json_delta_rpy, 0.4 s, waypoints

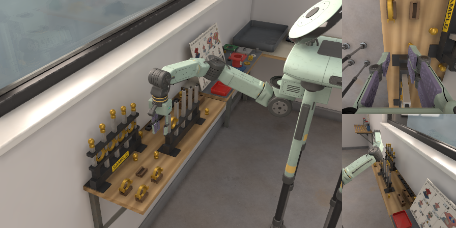R 630 432 202, 0 0 -100, 100 0 0, 33. Base. Camera 5 1522 1096, 39 -74 -55, -88 -47 0

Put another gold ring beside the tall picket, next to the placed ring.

{"arm": {"position": {"x": -26.8, "y": 89.0, "z": -97.7}, "rotation": {"roll": 0.5, "pitch": -0.3, "yaw": 0.0}}}
